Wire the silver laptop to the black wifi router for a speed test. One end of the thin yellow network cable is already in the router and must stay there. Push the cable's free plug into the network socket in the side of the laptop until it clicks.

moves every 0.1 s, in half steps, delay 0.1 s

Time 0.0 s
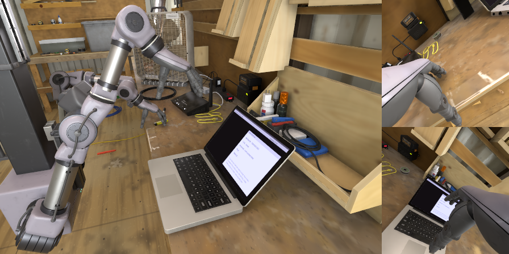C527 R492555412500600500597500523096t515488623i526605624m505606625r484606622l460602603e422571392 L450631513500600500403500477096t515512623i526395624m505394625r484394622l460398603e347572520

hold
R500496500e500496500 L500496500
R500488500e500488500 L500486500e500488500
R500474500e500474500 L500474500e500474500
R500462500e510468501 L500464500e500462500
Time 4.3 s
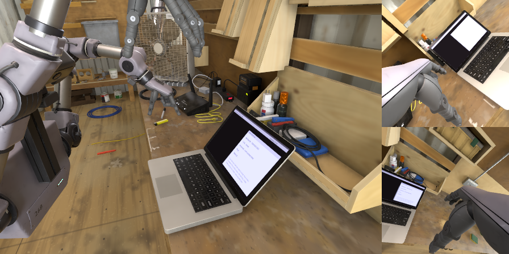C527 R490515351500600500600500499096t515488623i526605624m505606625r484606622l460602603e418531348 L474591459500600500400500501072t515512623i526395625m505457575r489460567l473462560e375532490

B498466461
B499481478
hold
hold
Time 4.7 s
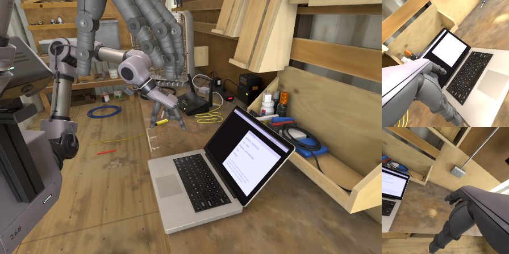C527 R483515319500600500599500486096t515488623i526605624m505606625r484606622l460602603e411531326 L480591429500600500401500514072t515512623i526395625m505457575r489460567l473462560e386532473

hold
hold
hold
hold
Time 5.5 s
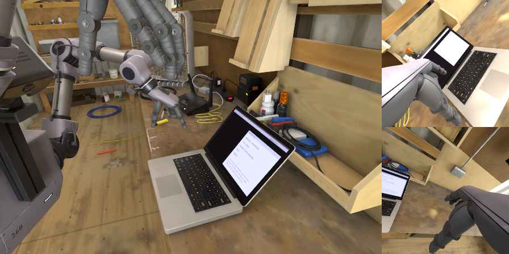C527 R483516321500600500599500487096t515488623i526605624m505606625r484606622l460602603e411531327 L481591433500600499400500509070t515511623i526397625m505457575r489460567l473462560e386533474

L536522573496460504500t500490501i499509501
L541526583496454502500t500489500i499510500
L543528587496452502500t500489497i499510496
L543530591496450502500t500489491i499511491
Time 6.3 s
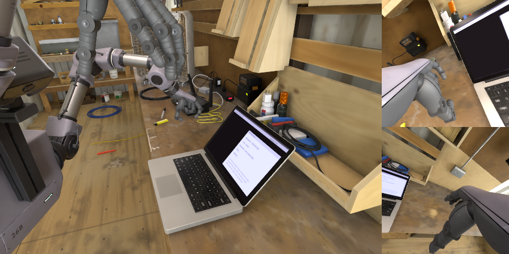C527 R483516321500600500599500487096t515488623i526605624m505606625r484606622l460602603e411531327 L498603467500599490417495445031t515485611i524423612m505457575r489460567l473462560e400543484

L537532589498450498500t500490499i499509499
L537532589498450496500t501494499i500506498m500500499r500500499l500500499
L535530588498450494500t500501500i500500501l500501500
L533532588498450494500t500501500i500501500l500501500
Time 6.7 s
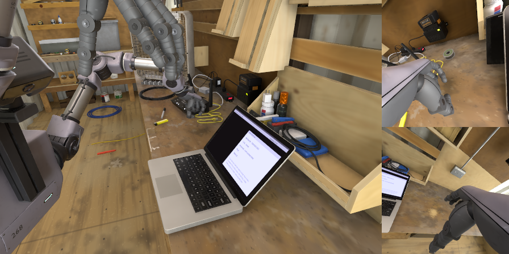C527 R483516321500600500599500487096t515488623i526605624m505606625r484606622l460602603e411531327 L507610486506599488441494419016t516475608i523432609m505457574r489460566l473462559e408548486

L531532588498450494500t500500501i500501501
L531532590499450492500t500497500m500500501
L531532588499450490500t500493498i499507497m500500499r500499499l500499499
L531532586499450490500t500499500i500501500m500500501r500500501l500499500
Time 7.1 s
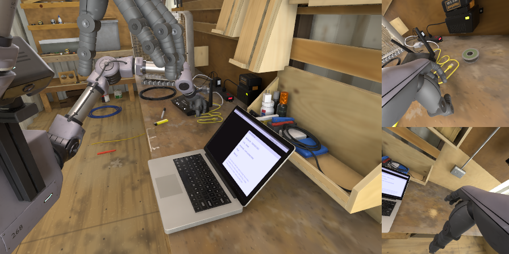C527 R483516321500600500599500487096t515488623i526605624m505606625r484606622l460602603e411531327 L514616505516598489474494404015t516475609i523433610m505457574r489460566l473463559e418553485

L529530582501452490500t500498499i500503499m500500499r500500501
L524528572501458490500t500502501i500497502m500500501
L519524563501464490500
L514520551501470492500
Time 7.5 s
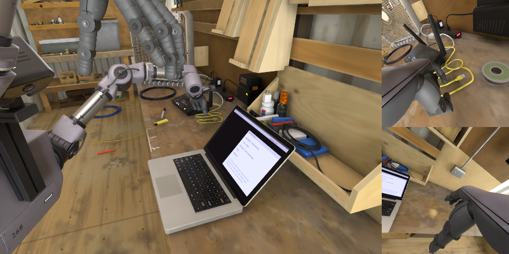C527 R483515321500600500599500487096t515488623i526605624m505606625r484606622l460602603e411531327 L519622520524597494502494400011t516473608i522436609m505457574r489460566l473462559e429560483

L511516537502478494500i500499500
L508508519502488496500
hold
hold
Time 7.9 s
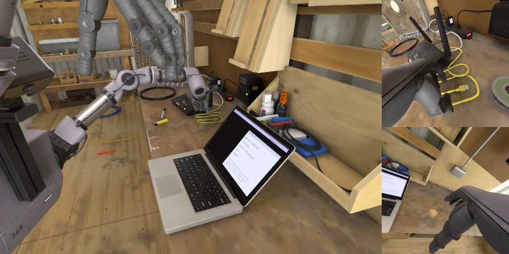C527 R483516321500600500599500487096t515488623i526605624m505606625r484606622l460602603e411531327 L522625528529596499519493402014t516474608i523434610m505457574r489460566l473462559e435566482

hold
L519510507500498500500
L535522515500496500500
L541532515500496500500
L537536513502496500500
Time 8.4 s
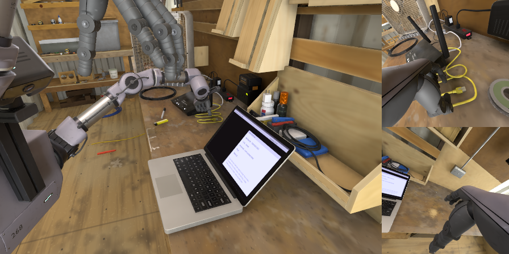C527 R483516321500600500599500487096t515488623i526605624m505606625r484606622l460602603e411531327 L525627530529596500520494402014t516474608i523434610m505457574r489460566l473462559e440570480

L523538510
L510536505
L502528502500500498500
L498520500
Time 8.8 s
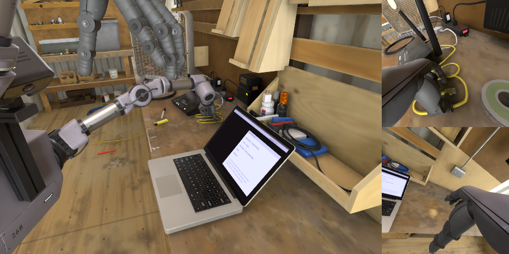C527 R483516321500600500599500487096t515488623i526605624m505606625r484606622l460602603e411531327 L531635532529596501522494403014t516474608i523434610m505457574r489460566l473462559e447579477

hold
L498510498
Li500499501
hold
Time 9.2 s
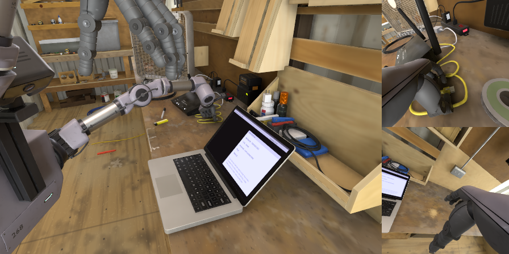C527 R483516321500600500599500487096t515488623i526605624m505606625r484606622l460602603e411531327 L531636532530595502522495403014t516474608i523434609m505457574r489460566l473462559e446579477

Lt500498500i500500501
L498504494t500495500i500504501
L497500492t500495500
L497502492i500505500
Lt500498500i500506500
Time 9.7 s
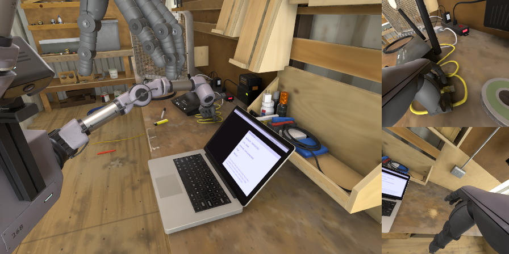C527 R483516321500600500599500487096t515488623i526605624m505606625r484606622l460602603e411531327 L531636532530595502522495403009t516470608i522436610m505457574r489460566l473462559e446579477

Li500506500
Lt500498500i500505500
Lt500497500i500506499
Lt500500499i500503498
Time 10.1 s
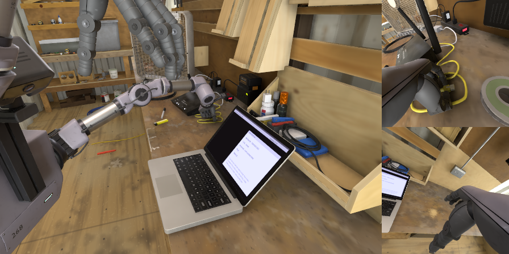C527 R483516321500600500599500487096t515488623i526605624m505606625r484606622l460602603e411531327 L530636531529596501522494403004t516468609i522442610m505457574r489460566l473462559e446578477

Lt500496498i499506497m500500498r500500498l500500499
Lt501492496i499509495m500500497r500500497l500500497
Lt501491496i499509495m500500497
Lm500500497r500500497
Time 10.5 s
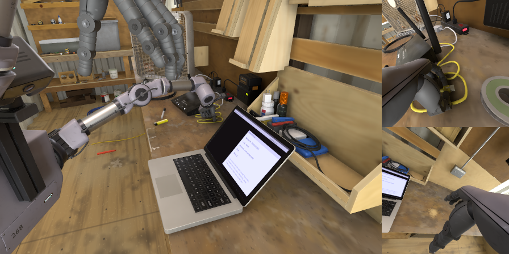C527 R483516321500600500599500487096t515488623i526605624m505606625r484606622l460602603e411531327 L530636531529596501522494403003t515468608i522443610m505456574r489460565l473462559e446578477

R502502502500498500500t500502501i500499501m500498500r500498500l500499501 L500498500t502489496i499511494m500500497r500500497l500500498
R519510509500492498500t500505501i500495501m500495500r500495500l501496502 L498488498t503483492i499516489m500500497l500500498
R535520517502484498500t500508501i499492501m500492500r501492500l501494503 L498476494t503480490i498519487m500500497r500500497l500500498
R552530524504476496500t500510501i499491500m500490500r501490500l502493503 L495458492m500500497l500499498
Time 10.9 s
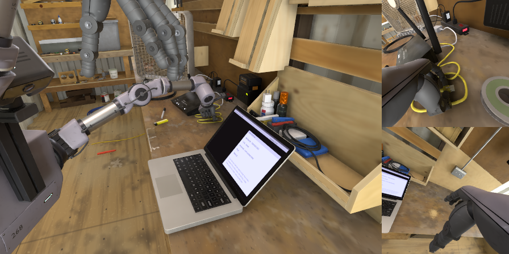C527 R485516322500600500599500489096t515490624i526603625m505604625r484604622l461600604e411531327 L530635531529596501522494403002t515468608i522444610m505456569r489460561l473462555e446578477

R562536529504472496500t500510500i499494499m500489500r501489500l501494503 L493442487500502500500t503480490m500500497r500499497l500499498
R571544535504466494500t500511500m500489500r501489500l501494502 L486434469496510500500m500500497l500499498
R575552538506462494500t500511500i500496499m500489500r501489500l501494502 L480438449494520502500m500500497r500499498l500499498
R571558537508460493500t500511500i499493500m500489500r501489500l502492502 L471452432494530500500
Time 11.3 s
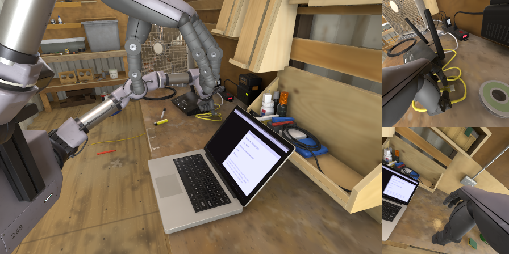C527 R495523327503600502600497506077t515501625i525592626m505593625r485593622l462594607e418536326 L529626528530595500520494402002t515467608i522444610m505456566r488460558l473461553e442570477

R569566539508456493500t500511500i499491500m500488500r501489500l502491501 L463462419492538499500
R557572538508456497500t500511500i499490500m500488500r501489500l502490501 L461472413492542499500m500499499r500499499l500499499
R547578538510456501500t500510500i499490500m500488500r501489500l502490500 L459480413494542496500
R541582537512454501500t500509500i499489500m500489500r501489500l502490500 L459484409494544494500
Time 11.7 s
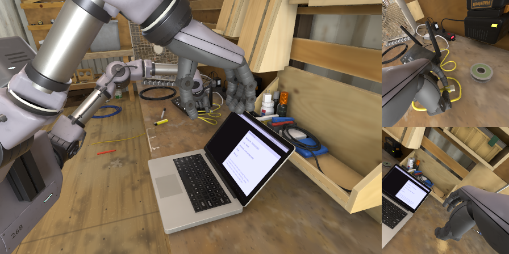C527 R511538336505600509592492539049t515516625i524583626m505577625r487577622l465581610e425542325 L521616511528595488494489401002t515467608i522444610m505456563r488459557l472460551e426556482

R533586536512452501500t500509500i499489500m500489500r501489500l502490500 L457486409494544494500
R527588536512454501500t500510500i499489500m500489500r501489500l502490500 L457488411495542492500
R523590534512456501500t500510500i499489500m500495500r501494500l502490500 L459488413495540492500
R519592535514456501500t500510500i499489500m500495500r501494500l502489500 L457488413495540492500
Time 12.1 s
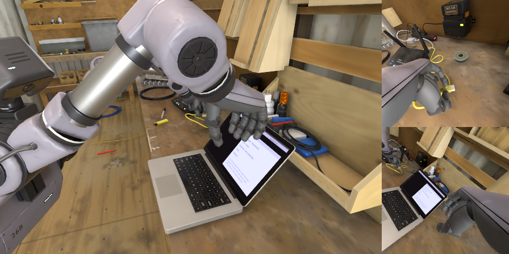C527 R519556344499598518573489567025t515527625i522569626m505563626r488564622l467569610e432549323 L512612491528593476463488408003t515467608i522444610m505455563r488458556l472460551e409553490

R517594535514456499500t500504500m500496500l501494500 L457490413495540490500
R513592533516460497500t500504500i499494500l501496500 L460492419497538490500
R511590533518464497500t500506498i500495498m500497499 L462492427497534490500
R508584529516468495500t500501500i500498500m500499500 L469492436497528492500
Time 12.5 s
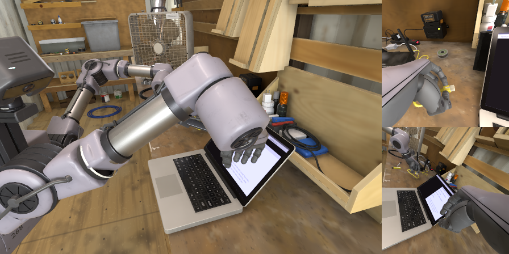C527 R522576352493596526548481585008t515535625i521559626m505558626r488558622l469560610e440559321 L503610473526591467437490423003t515467608i522444610m505455563r488458556l472460551e399557496

R504572526514472495500t499500500 L476494454498522494500
R502558520512478495500i500501500 L488498475
R501546514510484497500 L495500492
R501522508506492498500
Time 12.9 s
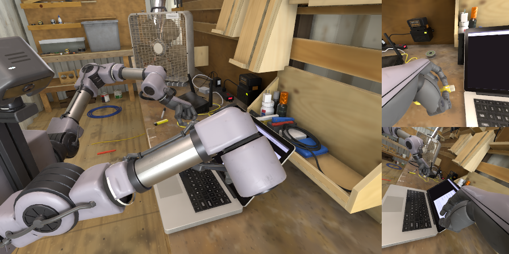C527 R523592358490593534529470591005t515537624i521557626m505557626r488558622l469559610e445569321 L498608462525589462426492434003t515467608i522444610m505455563r488458556l472460551e394561500

Ri500501500 L500500500
Rt501500500
hold
hold
R502500500
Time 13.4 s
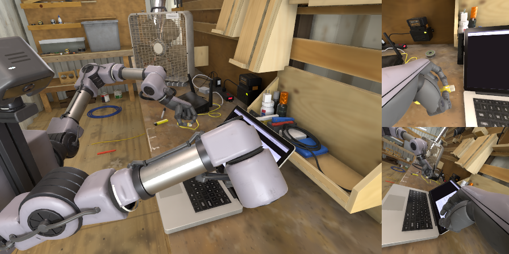C527 R523594359489593536525467591005t515537624i521557625m505557626r488558622l469559610e446570321 L498608462524589462426492434003t515467608i522444610m505455563r488458556l472460551e394562500

R504500500500498500500
R506500498
hold
R502502496e520554496
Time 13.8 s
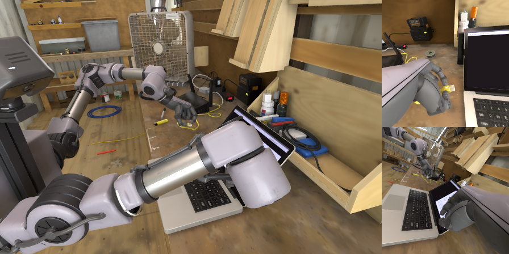C527 R523594359489593536524467591005t515537624i521557625m505557626r488558622l469559610e447575320 L498608462524589462426492434003t515467608i522444610m505455563r488458556l472460551e394562500

R500504494500498500500e520574496
R496508494
R494504494
R494508494
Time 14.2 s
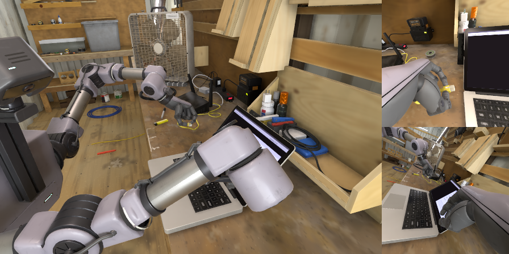C527 R523595358489593536523467592005t515537624i521557625m505557626r488558622l469559610e451587320 L498608462524589462426492434003t515467608i522444610m505455563r488458556l472460551e394561500

hold
hold
hold
R500500500
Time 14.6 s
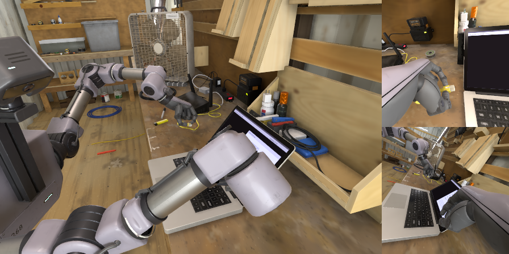C527 R523596357489593536523467592005t515537624i521557625m505557626r488558622l469559610e452592319 L498608462524589462426492434003t515467608i522444610m505455563r488458556l472460551e394561500

R500508500e500506500 L500508500e500512502
R500524500e500522500 L500524500e500526502
R500540500e500540500 L500540500e500540502
R498550500e502554502 L500550498e502548504
R498552500e502558502 L500552498e502550504
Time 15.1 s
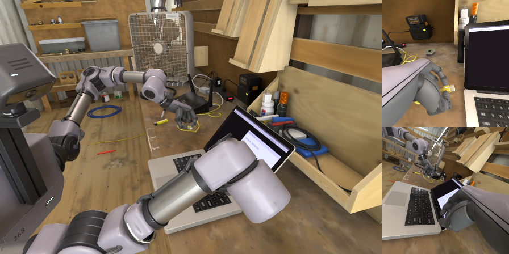C527 R523601357489593536523467592005t515537624i521557625m505557626r488558622l469559610e452597319 L498613462524589462426492434003t515467608i522444610m505455563r488458556l472460551e394566500

R500548500e500550500 L500548500e500548502
R500546500e500544500 L500544500e500546500
R500542500e500542500 L500542500e498544500
R500542500e500542500 L500542500e500544500
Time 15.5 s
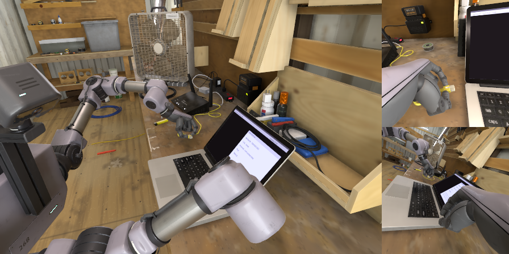C527 R522611357489593536523467592005t515537624i521557625m505557626r488558622l469559610e452608319 L498624462524589462426492434003t515467608i522444610m505455563r488458556l472460551e395577501

R500538500e500536500 L500538500e500542500
R500530500e498524500 L500530500e498534496
hold
hold
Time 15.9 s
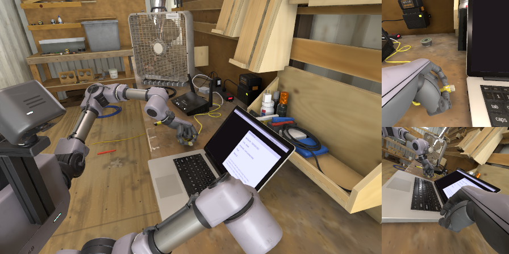C527 R522619357489593536523467592005t515537624i521557625m505557626r488558622l469559610e452615319 L498632462524589462426492434003t515467608i522444610m505455563r488458556l472460551e394585500

hold
hold
hold
R500522500500502500500 L507508483
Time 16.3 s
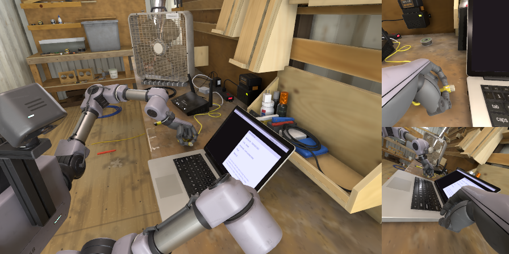C527 R523619357489593536523467592005t515537624i521557625m505557626r488558622l469559610e452615319 L498632462524589462426492434003t515467608i522444610m505455563r488458556l472460551e394585500

R498544502 L513516467
R498554502 L511518467
R498546502 L506514475
R497532508 L503508488
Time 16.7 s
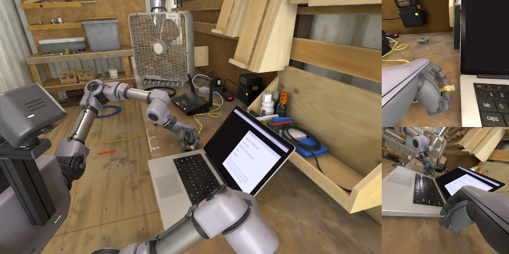C527 R522625358489593536524467591005t515537624i521557625m505557626r488558622l469559610e453626320 L499634458524589462426492434003t515467608i522444610m505455563r488458556l472460551e397578495

R497516512
R499504510
hold
hold
